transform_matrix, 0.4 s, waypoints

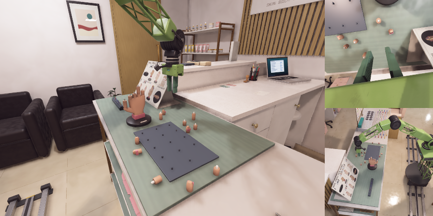R 1049 174 156, -1 0 -100, 10 100 0, 33. Base. Camera 525 -340 362, 61 70 -37, 74 -67 -3
matrix: -0.995 0.098 -0.007 1.049 0.098 0.995 0.003 0.174 0.007 0.002 -1.000 0.156; gripper: 0.033
base: 0.000 0.000 0.000

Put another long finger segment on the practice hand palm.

matrix: -0.995 0.098 -0.002 1.108 0.098 0.995 0.001 0.073 0.002 0.001 -1.000 0.063
